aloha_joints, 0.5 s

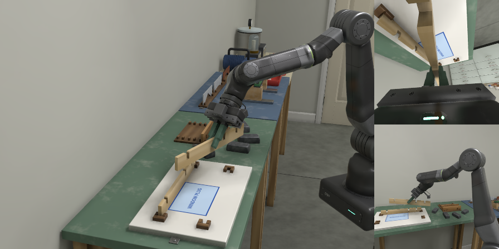R joints 5 28 73 30 47 -48, 678 -27 156, 57 32 -76, -49 87 0, 9. Torso joints 375. Base. Camera 1218 1062 673, -36 -86 -35, -92 39 1
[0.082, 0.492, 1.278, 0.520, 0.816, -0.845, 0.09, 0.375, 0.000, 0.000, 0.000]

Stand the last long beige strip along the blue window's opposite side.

[0.039, 0.648, 1.217, 0.706, 0.930, -1.259, 0.00, 0.375, 0.000, 0.000, 0.000]
